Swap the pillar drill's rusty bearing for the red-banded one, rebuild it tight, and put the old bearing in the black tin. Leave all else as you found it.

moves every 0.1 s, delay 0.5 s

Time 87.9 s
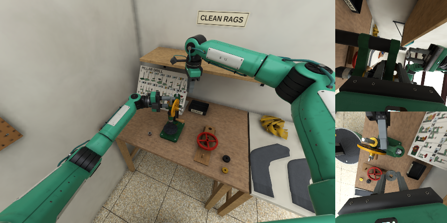C543 R532597393500600501493499600032e600549328 L510612391600500494500400500036e420619307 E495542

R530539483500514499500
R529540483500514500500
R528541483500514500500
R528540483500513500500
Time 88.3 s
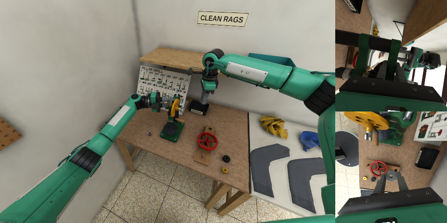C543 R549609383500600500509500600032e617554318 L511612391600500494500400499024e420619307 E495542

R528540484500512500500
R528540484500511500500e514511484
R527541484500510500500 Le500496503
R527540483500509500500
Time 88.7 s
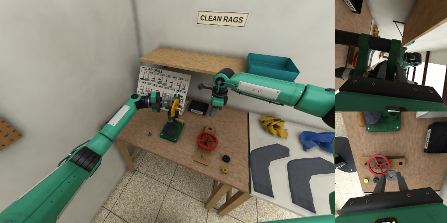C543 R563626375500600500530500595032e629561309 L511612391600500494500400499024e420619307 E495542

R528539483500507500500
R527536484500506500500
R523531487501505500500
R514524491501503499500
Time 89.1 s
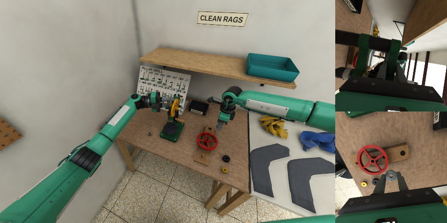C542 R575645369500600500548500588032e636567301 L510612391600500494500400499024e420619308 E495542

R506518496500502499500
R500515498
R499512499
R499506499
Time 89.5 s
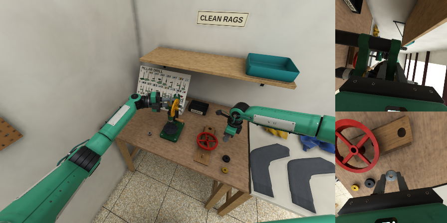C542 R587662362500600499557501582032e641572293 L510612391600501494501400499024e419618308 E495542

hold
R499500499
hold
R499500499500499500513
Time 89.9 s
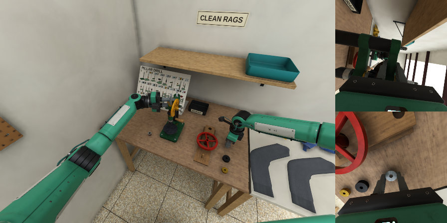C542 R591672359500600500560500580032e642576292 L510612391600501494500400499024e419618308 E495542

hold
hold
hold
L499496499
L499490499
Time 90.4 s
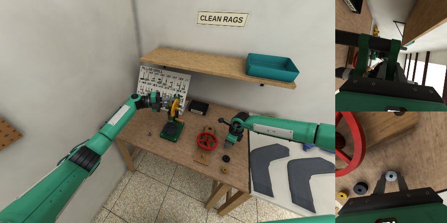C542 R591674360500600499560500580032e641576293 L510612391600501494500400499024e419618308 E495542

L499483499
L499478499
L499479499
L499486499
hold
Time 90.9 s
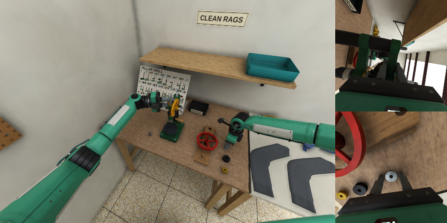C542 R591674359500600499560500580045e641577292 L510612391600501494501400499024e419618308 E495542

hold
L499494498
hold
hold
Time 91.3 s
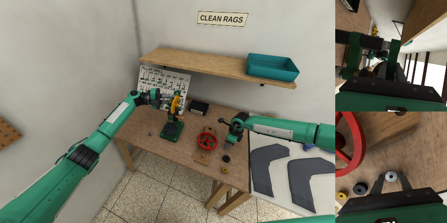C543 R591674359500600499560500580045e641576292 L510606391600501494501400500024e418616309 E495542

R498498499 L499497498499500498500
hold
hold
hold
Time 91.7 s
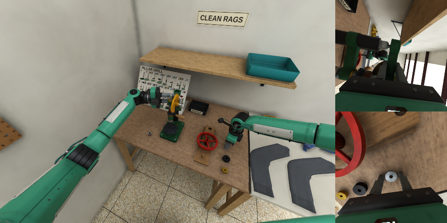C543 R591674359500600499560500580045e641576292 L510605391600501494501400500024e418616309 E495542

R500490498 L499487498
R498479498501501500500 L499477499
R492467499503503500500 L499464499
R484460500504505500500 L499457498e495482510
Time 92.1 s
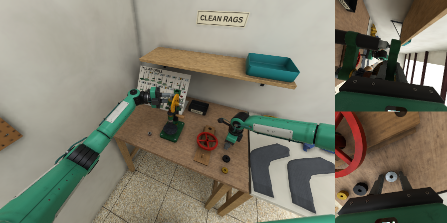C543 R591674359500600499560500580045e641576292 L510605391600500494500400500024e418616309 E495542

R474458502505507501500 L499453498499499499500
R465460503506509501500e494488511 L499455499499498499500
R459463504508511502500 L501454505500495499500
R457465505509512503500 L501453511500491499500
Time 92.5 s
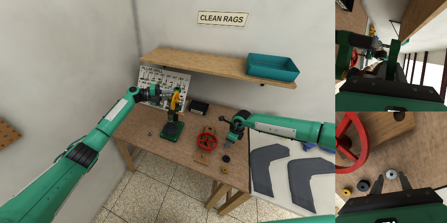C543 R590668359500600501561500580045e642575291 L510599391600500494500400500024e417615309 E495542

R458469504509513503500 L490455516499487499500
R458471504510514504500 L476458520499484499500
R458473504511515505500 L463463523500483499500
R459474504511515505500 L456469523500483499500e473483498
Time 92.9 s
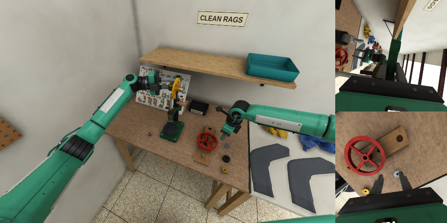C543 R578651361499600509570494571045e643570292 L511580391600500497500400500024e414608313 E495542

R459476505510514506500 L452474522500484499500e473485496
R458477505510513507500 L451477520500487499500e477487495
R455477504510513507500 L452480517500490499500e481488496
R453476504510513507500 L453482515500492498500e485491496
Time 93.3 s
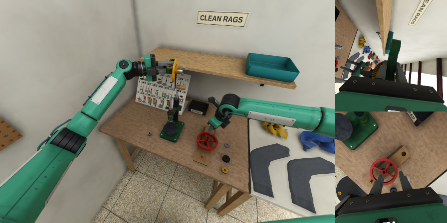C543 R560638364497597524583489554045e638568298 L505562400598501518501400501024e409600316 E495542

R451478504509512507500 L463486511500495498500
R450479504508510507500e462498528 L475490507500497499500
R450481504507508506500 L489494502
R454482504506507505500
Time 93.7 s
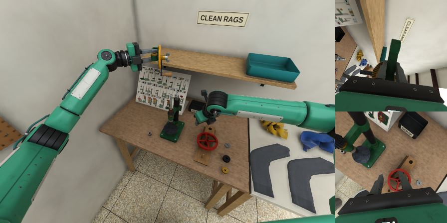C543 R542628367496592540594490534045e631568307 L485552410592501539501400501024e397593314 E495542

R464487502504505503500
R476491500503502502500
R489494499
R498497498500500501500
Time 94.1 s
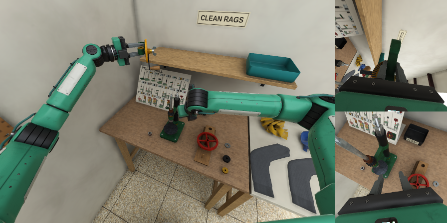C543 R521619369495585552599496516045e617568319 L471548415589501545500400501024e392589313 E495542

R501499499
hold
hold
hold
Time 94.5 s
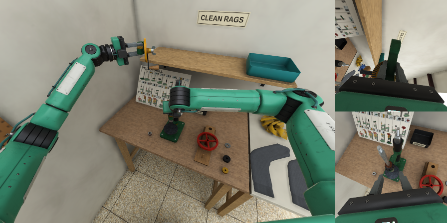C543 R507614371494582557599499510045e603568327 L471548415589501545500400501024e391589312 E495542

hold
hold
hold
R501499498
R502499498 L502496497
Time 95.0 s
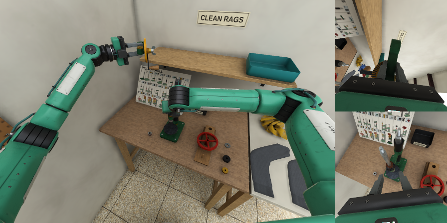C543 R506614371494582557599500510045e602568327 L471548415589501545500400501024e391589312 E495542

hold
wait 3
R499506505
R497512512
R497513518
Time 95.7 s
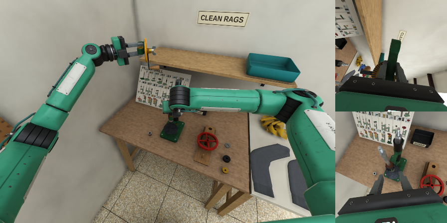C543 R507614371494582557599500510045e602568327 L472548415589501545500400501024e391589312 E495542

R497510521
R497506519
R498502515
R499499508
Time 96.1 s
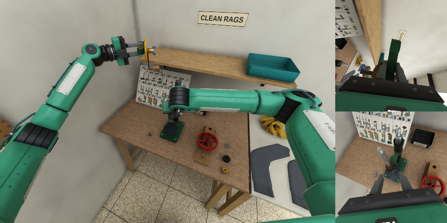C543 R506616373494582557599500510045e602568327 L471548415589501545500400501024e391589313 E495542

hold
hold
R501499498501500500460
R501499498500500500460
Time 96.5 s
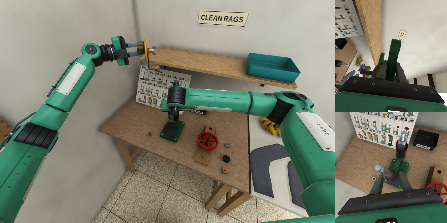C543 R505620382494582557599500510045e599571328 L472548415589501545500400501024e391589312 E495542

R500499498500500500460e498497501
R500498499500501500477
hold
hold
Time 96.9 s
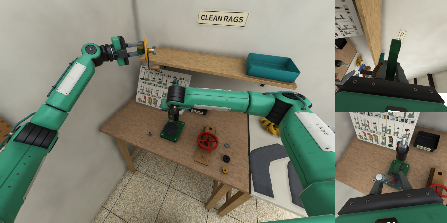C543 R505620384494582557599500510045e598571328 L471548415589501545500400501024e391589312 E495542

hold
hold
hold
hold
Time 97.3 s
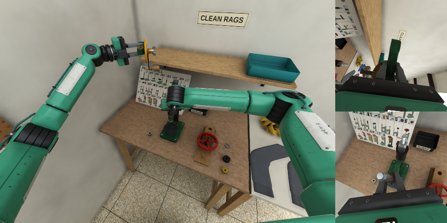C543 R505621383495582557600500510023e598571328 L471548415589501545500400501024e391589312 E495542

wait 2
R500492498
R500487498
R501486498
R501487498
R500488498
R500488498
R500486497
R500485495
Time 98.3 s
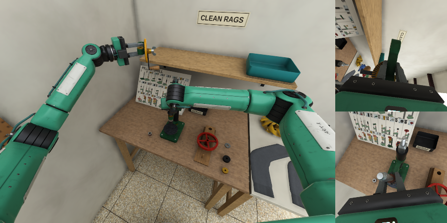C543 R505619383495582556600500510023e598570328 L472549415589501545500400501024e391589312 E495542

R500484495
R500483495
R500475494
R500474494
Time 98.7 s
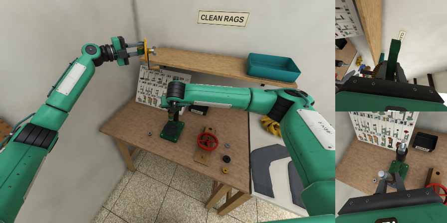C543 R505617383495583556600500510023e598568328 L472549415589501545500400501024e391589311 E495542

hold
R500489495
hold
hold
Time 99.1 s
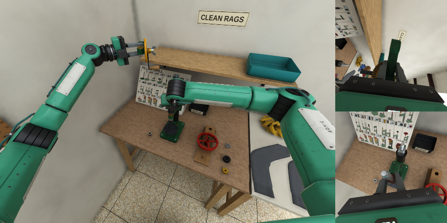C543 R505614383495583556600500509023e598567328 L472548415589501545500400501024e391589311 E495542

hold
R500483495
R500475495
R500468495
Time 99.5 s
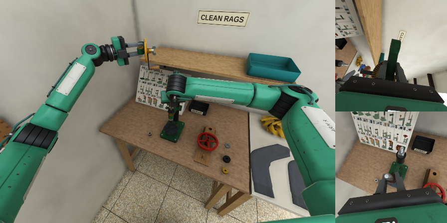C543 R505610383495583556600500509023e598565328 L471549415589501545500400501024e391589311 E495542

R500465495
R500463495
R500463495e497485501
R500463495e499483500
R500464495e498483500
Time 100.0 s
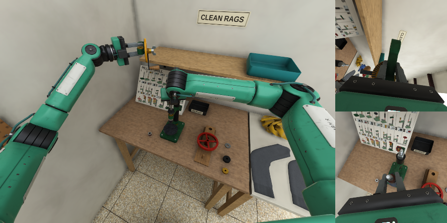C543 R505605382495583556600500510023e598563328 L472549414589501545500400501024e391589311 E495542

R500467495e498486500
R500476497e496491501
R497482496e496492501
R493487489e493494502
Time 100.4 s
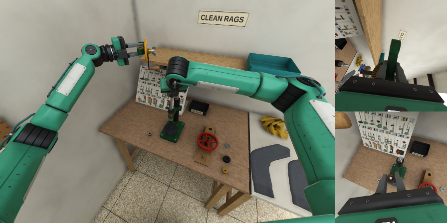C543 R505593383495583556600500510023e598558328 L472549414589501545500400501024e391589311 E495542

R482492476e485497505
R472499467e479498507
R469513468e476504508
R472527476e476513508
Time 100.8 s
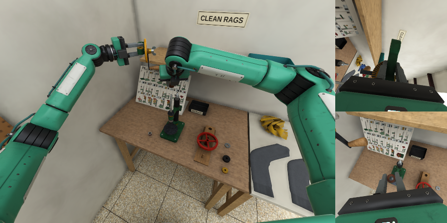C542 R505580383494582557600500510023e597551329 L471548415589501545500400500024e391589313 E495542

R478540487500499500500e481523507
R484549495e486527505
R489552499e489527504
R491552501e490530502
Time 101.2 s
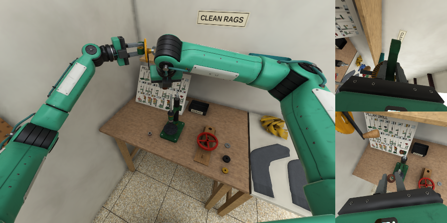C543 R495578372494582557600500510023e591548331 L472548415589501545500400501024e391589312 E495542

R492552502e490531501
R493553503e490531500
R492552502e489529499
R492554500e487531498
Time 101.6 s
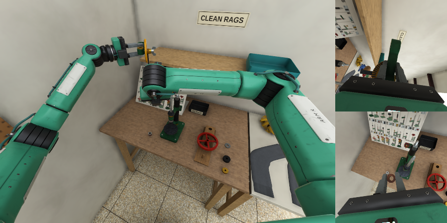C543 R486597368494582557599500510023e583556334 L472549415589501545500400501024e391589312 E495542

R492553499e486531497
R491552498e485531496
R491551497e484530495
R491548497e483529494
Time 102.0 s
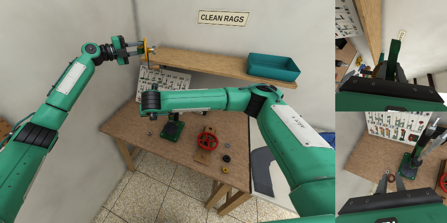C543 R482620370494582557599500510023e579568334 L471548415589501545500400501024e391589312 E495542

R493537498e486525494
R495524498e489516496
R499511498e494508498
Re496503499
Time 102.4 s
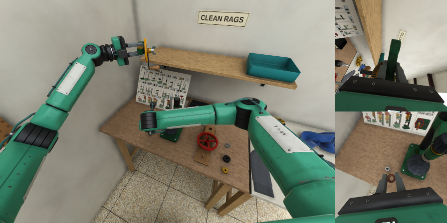C543 R478645370494582557599500510023e574581333 L472548415589501545500400501024e391589312 E495542

R501498498e497501500
Re497501500
hold
hold
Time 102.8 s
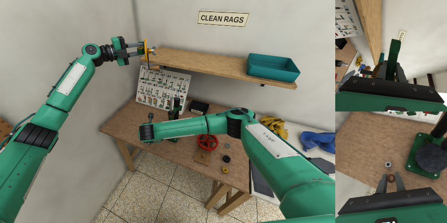C543 R475660370494582557599500510023e569591331 L472548415589501545500400501024e392589312 E495542

hold
R501507500e496505499
R501517501e494510497
R502521500e494512496
R502520500e494512496
R501518499e494510497
R501513499e494510497
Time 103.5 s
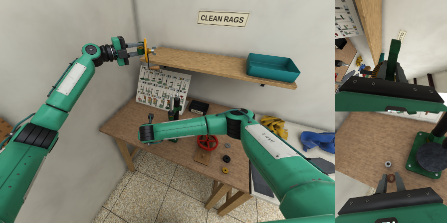C543 R475660369494582557599500510023e568592331 L472548415589501545500400501024e391589312 E495542

R501506499e496506498
Re496502499
hold
R501499498
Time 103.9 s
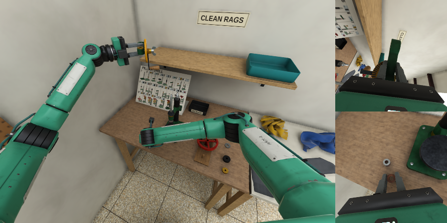C543 R475669370494582557599500510023e567596329 L472548415589501545500400501024e392589312 E495542

hold
R501500499
R501501499500501500500
hold
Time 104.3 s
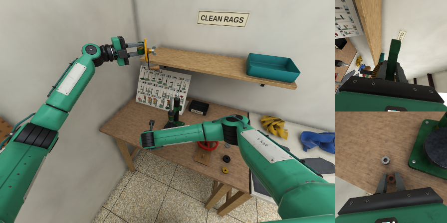C543 R475673370494582557599500511023e566598329 L472548415589501545500400501024e392589312 E495542

hold
R501508501500500500522
hold
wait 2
R508506501
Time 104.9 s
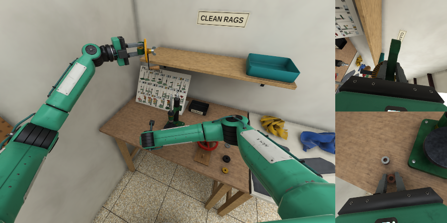C543 R475673370494582557600500510023e566598329 L471548415589501545500400500024e391589313 E495542

R508499501
R507489502e503491504
R501475507e500484506
R496468512e497483506
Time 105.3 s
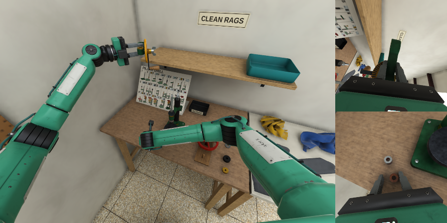C542 R474673371494582558599500511044e566599329 L472548416589500545500400500024e392589313 E495542

R493477520e492489504
R492492525e487495502
R493507522e486502499
R496517514
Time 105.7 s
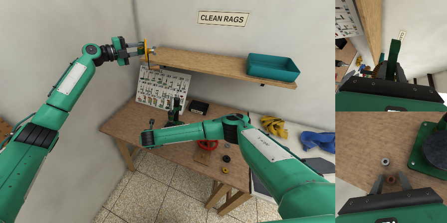C543 R475670371494582557600500510045e566597329 L472548415589501545500400501024e391589312 E495542

R499520506
R500515501
R501508498
R501502498
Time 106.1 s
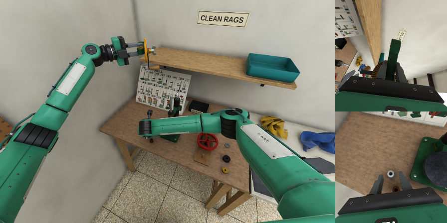C543 R472664381495582557600500510045e564592331 L471548415589501545500400501024e392589312 E495542

hold
R501499499500500500460
R501498499500500500460
R501498499500500500460
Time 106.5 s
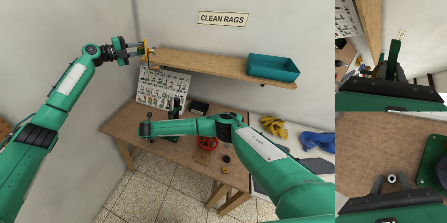C543 R471672384495582557600500510045e560596330 L472548415589501545500400501024e391589312 E495542

hold
hold
R501498498500500500460
R501498498500500500477
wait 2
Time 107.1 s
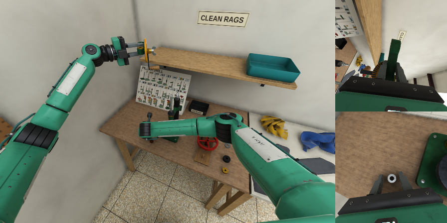C543 R471672384495582557600500510045e560596330 L472548415589501545500400501024e392589312 E495542

hold
hold
hold
hold
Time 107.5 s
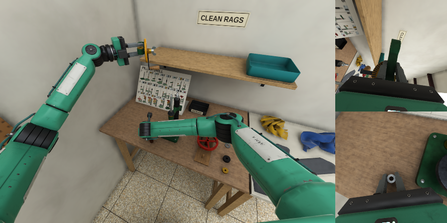C543 R471672384495582557600500510022e560596330 L472548415589501545500400501024e391589312 E495542

R501499499
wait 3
R501490498
R502480498
R505468497
R508460495
R512453493e518475507
R516452491e520472507
R518452490
